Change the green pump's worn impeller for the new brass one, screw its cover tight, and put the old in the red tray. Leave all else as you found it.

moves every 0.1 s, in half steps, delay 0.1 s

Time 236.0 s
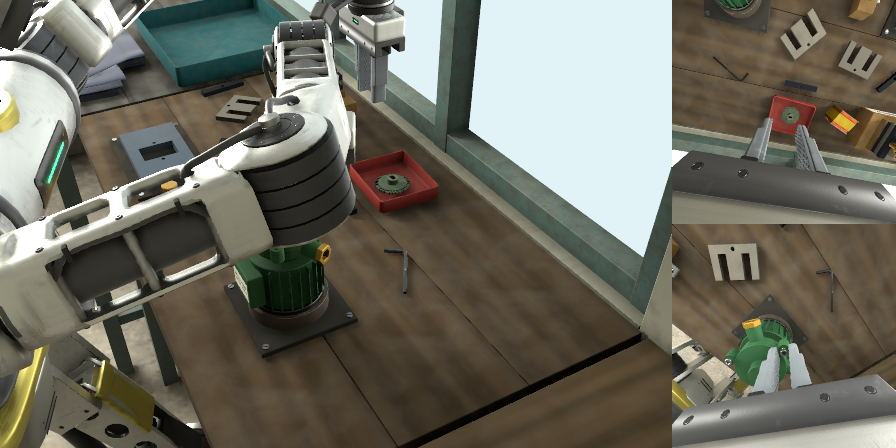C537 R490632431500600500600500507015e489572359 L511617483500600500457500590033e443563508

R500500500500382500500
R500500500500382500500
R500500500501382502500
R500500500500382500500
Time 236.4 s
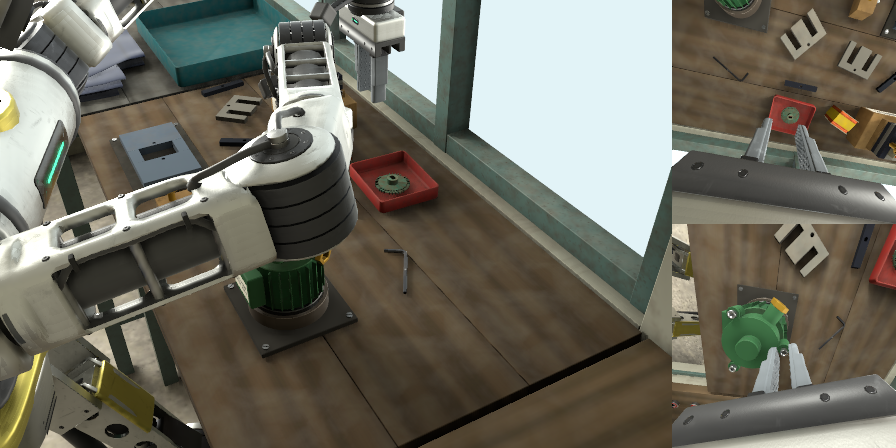C537 R490632431500600500558500581015e490574359 L511618483500600500457500590033e443563508

R500500500500382500500
R498500501500398500485
R500500500500480500500
R500500500500568500500
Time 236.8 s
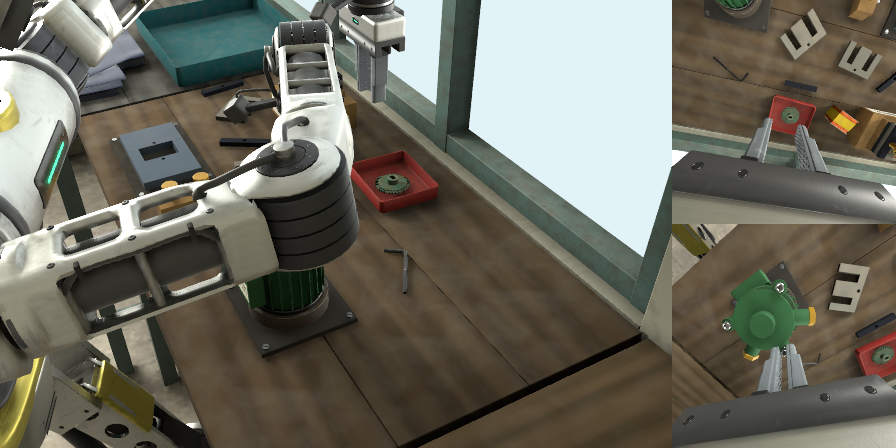C537 R490632431500600500487500599009e491577359 L511618483500600500457500590033e443563508

R500502500500610500500e497482502
R500502500500618500500
R500502500500618500500
R500502500500618500500
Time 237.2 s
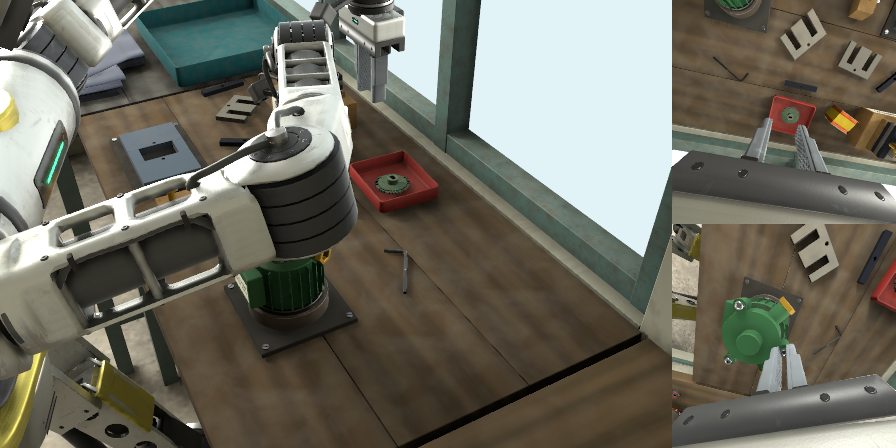C537 R490632431500600500562500579009e490574359 L511617483500600500457500590033e443563508

R500502500500618500500
R500502500500618500500
R500502500500618500500
R500502500500618500500
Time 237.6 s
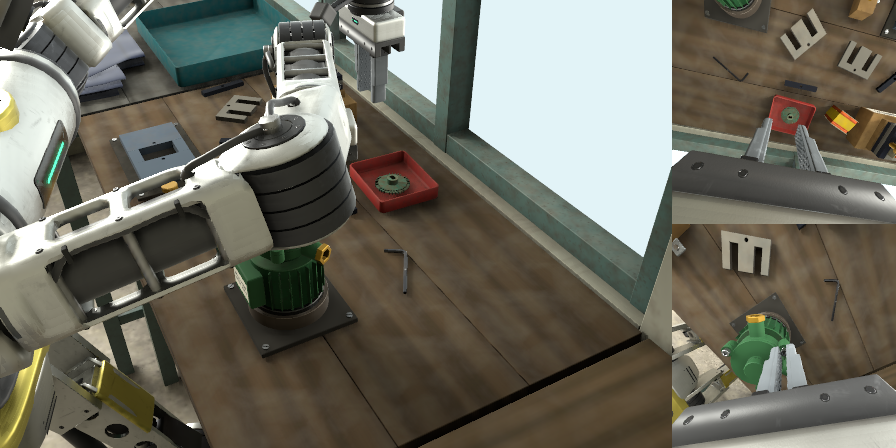C537 R490632431500600500600500503009e490572359 L511618483500600500457500590033e443563508

R500502500500618500500
R500502500500618500500
R500502500500618500500
R500502500500618500500
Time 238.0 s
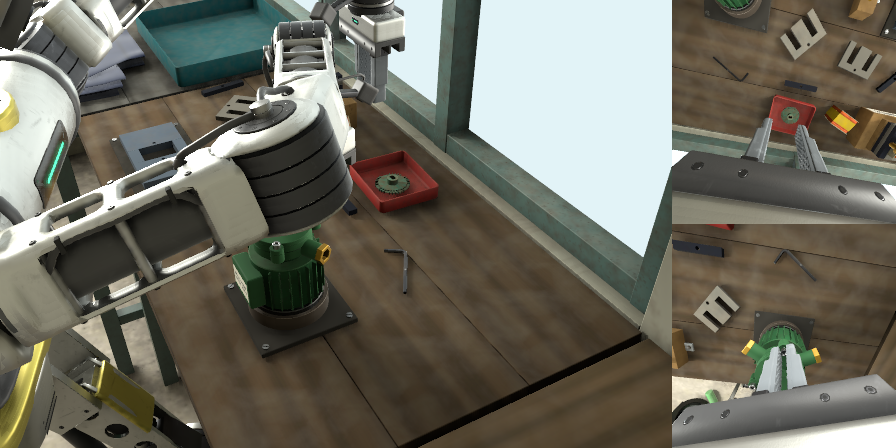C537 R490632431500600500566500425009e489569359 L511617483500600500457500590033e443563508

R500502500500618500500
R502502499500618500500
R502502499500618500500e490476507
R502502499500618500500
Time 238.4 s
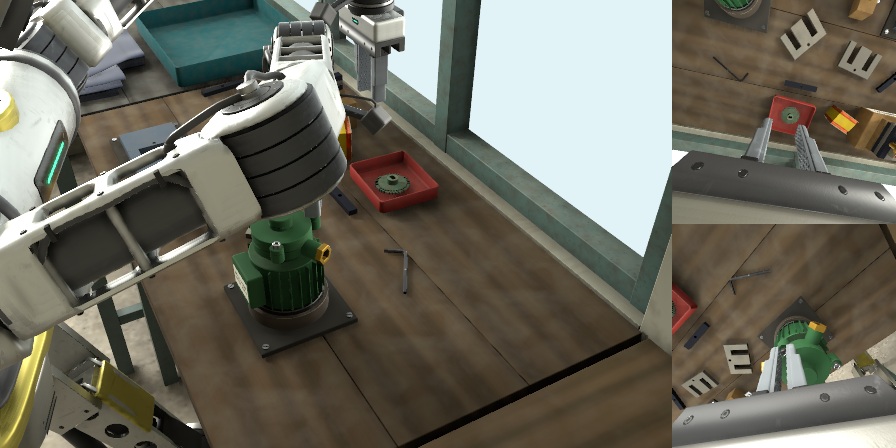C537 R490632431500600500483500401009e488565360 L511617483500600500457500590033e443563508

R502502499500618500500
R502502499500618500500
R502502499498618501500
R502502499498610501500
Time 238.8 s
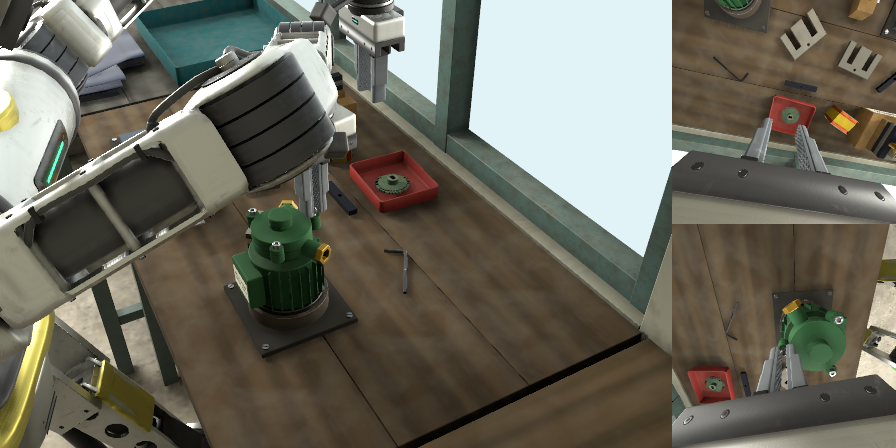C537 R490632431500600501413500450009e485560361 L511617483500600500457500590033e443563508

R502502499500568500500
R502502499500524500500
hold
R502502499499500498500
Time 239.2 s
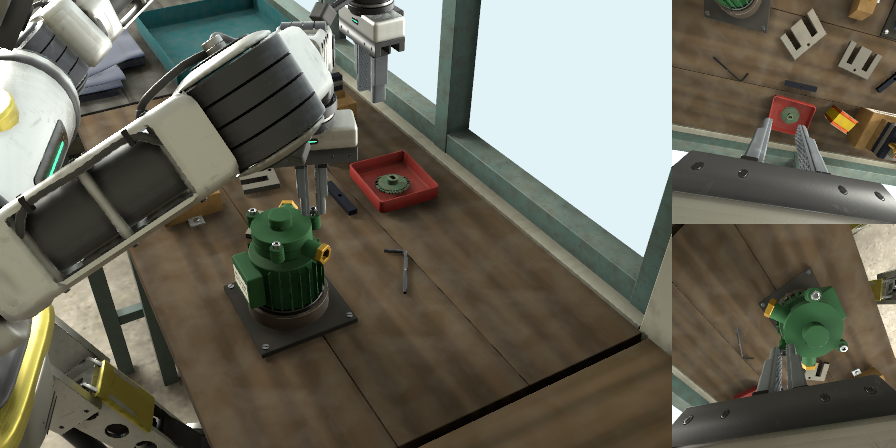C537 R490632431500600501401500490009e484557362 L511617483500600500457500590033e443563508

hold
hold
R502502499500450500510
R502502499500400500506
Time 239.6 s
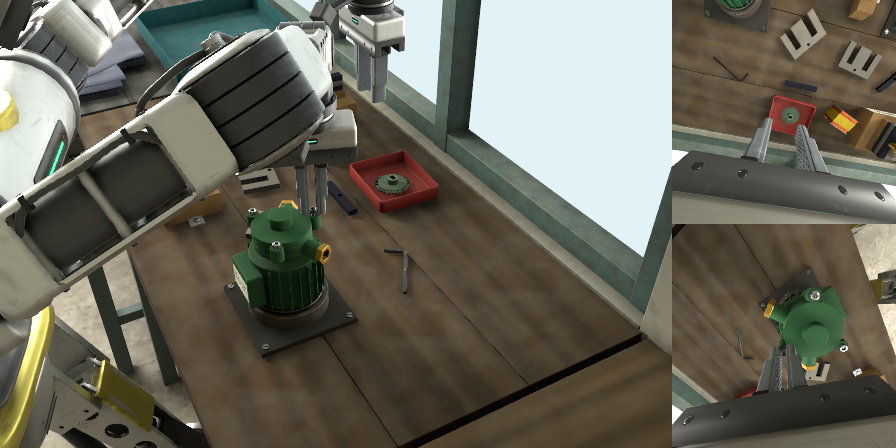C537 R490632431500600500401500486009e483557362 L511617483500600500457500590033e443563508

R500502500500382500500
R500498500500382500500
R500498500500382500500
R500500500500382500500
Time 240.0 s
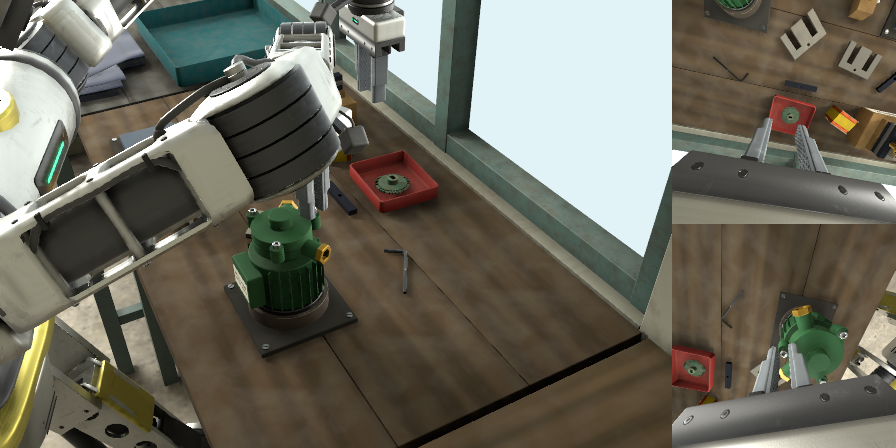C537 R490632431499600500446500416015e486562360 L511617483500600500457500590033e443563508

R500500500500382500500
R500500500502382499500
R500500500502382499500
R500500500500382500500
